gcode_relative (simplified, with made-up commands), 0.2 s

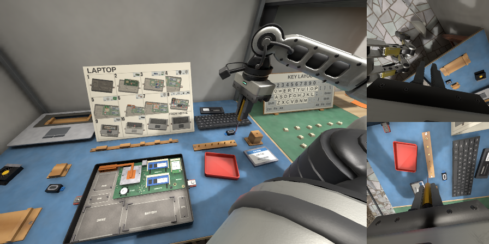R 265 -429 168, 0 1 -100, 90 -44 0, 16. L 289 289 196, 0 0 -100, 99 16 0, 16. Base. Head -39 39. Camera 106 -54 422, 60 -49 -63, -63 -78 0

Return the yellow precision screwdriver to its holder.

T1 G91 G1 X-18.0 Y-43.4 Z-0.1 A0.0 B-0.1 C7.7 S0.0
